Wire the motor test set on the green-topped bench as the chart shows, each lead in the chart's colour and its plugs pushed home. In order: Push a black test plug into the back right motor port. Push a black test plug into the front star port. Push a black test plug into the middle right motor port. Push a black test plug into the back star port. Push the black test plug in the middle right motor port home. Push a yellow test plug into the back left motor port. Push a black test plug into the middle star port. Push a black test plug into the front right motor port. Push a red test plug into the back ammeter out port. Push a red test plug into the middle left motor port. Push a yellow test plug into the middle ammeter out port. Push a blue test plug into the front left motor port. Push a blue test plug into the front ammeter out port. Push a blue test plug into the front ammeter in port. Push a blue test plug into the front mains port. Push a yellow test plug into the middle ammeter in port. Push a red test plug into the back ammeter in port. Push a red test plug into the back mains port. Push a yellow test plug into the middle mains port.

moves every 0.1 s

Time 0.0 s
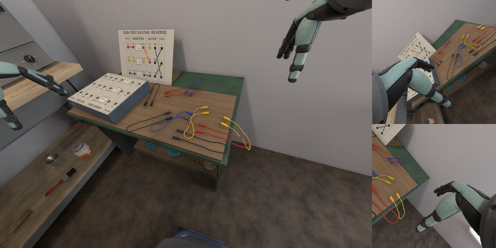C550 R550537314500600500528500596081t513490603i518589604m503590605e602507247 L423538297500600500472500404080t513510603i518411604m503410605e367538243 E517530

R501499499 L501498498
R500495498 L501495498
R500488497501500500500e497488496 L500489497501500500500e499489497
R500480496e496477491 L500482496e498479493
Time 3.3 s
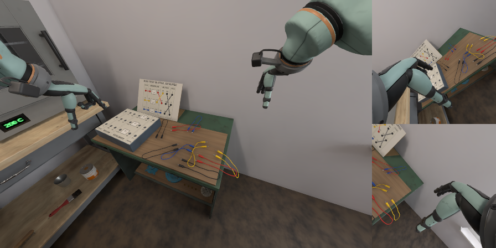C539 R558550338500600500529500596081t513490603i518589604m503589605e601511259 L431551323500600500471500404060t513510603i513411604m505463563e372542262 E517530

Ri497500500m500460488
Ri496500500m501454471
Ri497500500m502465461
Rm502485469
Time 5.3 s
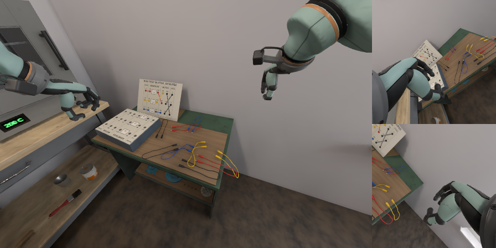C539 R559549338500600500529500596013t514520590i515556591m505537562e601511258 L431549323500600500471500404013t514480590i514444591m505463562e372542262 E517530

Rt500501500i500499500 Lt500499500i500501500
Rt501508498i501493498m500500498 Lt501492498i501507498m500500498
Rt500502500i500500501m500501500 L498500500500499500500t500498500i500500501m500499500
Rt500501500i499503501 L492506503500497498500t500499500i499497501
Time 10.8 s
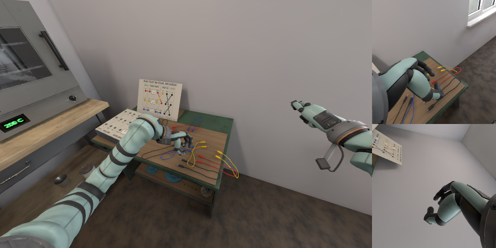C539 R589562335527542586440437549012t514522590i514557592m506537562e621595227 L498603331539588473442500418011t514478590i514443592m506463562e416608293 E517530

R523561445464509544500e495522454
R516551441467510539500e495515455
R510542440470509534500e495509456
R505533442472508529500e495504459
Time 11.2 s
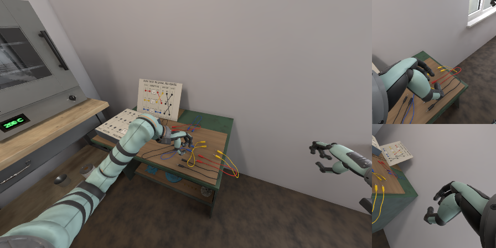C539 R598592306487588545494454588012t514522590i514557592m506537562e619603205 L498603331539588473442500418011t514478590i514443592m506463562e416608293 E517530

R502524445475508524500e495500464
R500517450478507520500e496498468
R499512457482505516500e497496473
R498508464485504512500e498495478
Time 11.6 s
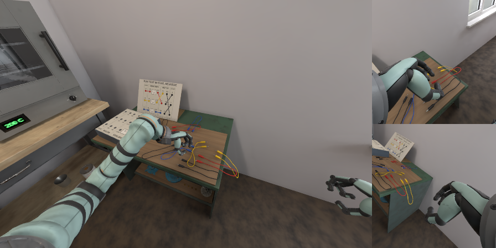C539 R598601284462591519513485598012t514522590i514557592m506537562e616604190 L499603332538588473442500418011t514478590i514443592m506463562e416608294 E517530

R498505472488503508500e499495484
R498502481492502506500e499496490
R499500489495501503500e500497495
R499499495
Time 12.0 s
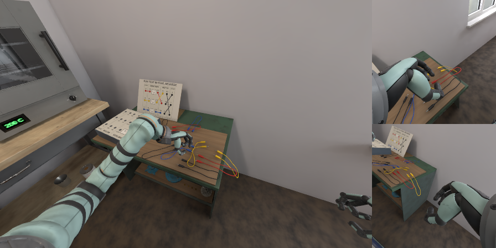C539 R597603275454588510518499598012t514522590i514557592m506537562e615603185 L499603332538588473442500418011t514478590i514443592m506463562e416608294 E517530

hold
hold
hold
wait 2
R498498500
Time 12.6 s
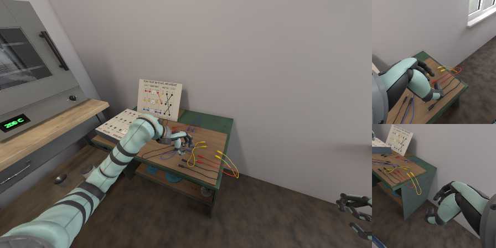C539 R597603275454588508518500598012t514522590i514557592m506537562e615602185 L499603332538588473442500418011t514478590i514443592m506463562e416608294 E517530

hold
hold
hold
B502503503
B506511511
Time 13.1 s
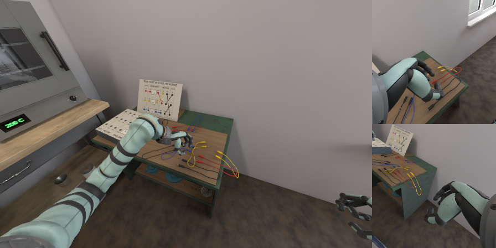C539 R597603275454588509518500598012t514522590i514557592m506537562e615602186 L498603332538588473442500418011t514478590i514443592m506463562e416608294 E517530

B512523522
B517535532
B522544541
B525550547
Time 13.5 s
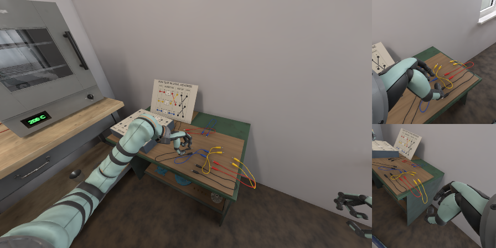C539 R596603276454588508518500598012t514522590i514557592m506537562e615602186 L498603332538588473443500418011t514478590i514443592m506463562e415608294 E517530

B526553550
B526553550
B524550547
B521544541
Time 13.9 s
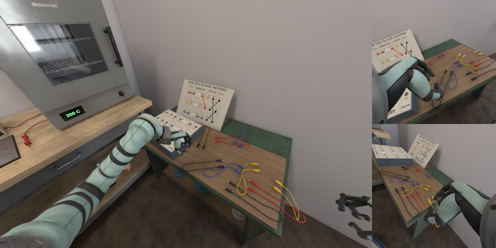C539 R597603275454588508518500598012t514522590i514557592m506537562e615602184 L499603331539588473442500418011t514478590i514443592m506463562e417608293 E517530

B517535533
B512524522
R503500496 B507511511
B505506507
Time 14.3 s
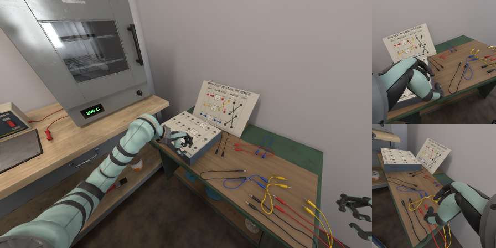C539 R597602274455589508518500598012t514522590i514557592m506537562e617602183 L499603331539588472442500418011t514478590i514443592m506463562e418607292 E517530

B511510512
B520519522
B529528532
B536535540
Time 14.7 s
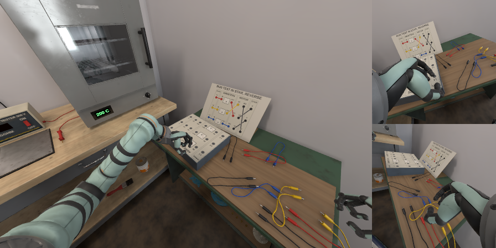C539 R596603276454588509518499598012t514522590i514557592m506537562e614603188 L498603333538588473442500418011t514478590i514443592m506463562e415608296 E517530

B540539545
B541541547
B541541547
B538539544
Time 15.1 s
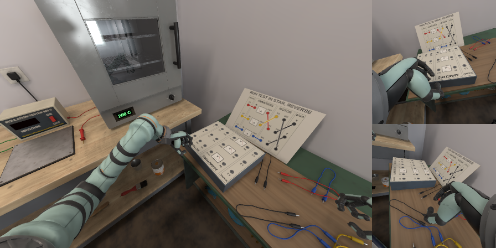C539 R597603275454588508518500598012t514522590i514557592m506537562e614602189 L498603331538588472442500418011t514478590i514443592m506463562e413608294 E517530

B533534538
B527526530
B518517521
B508508510
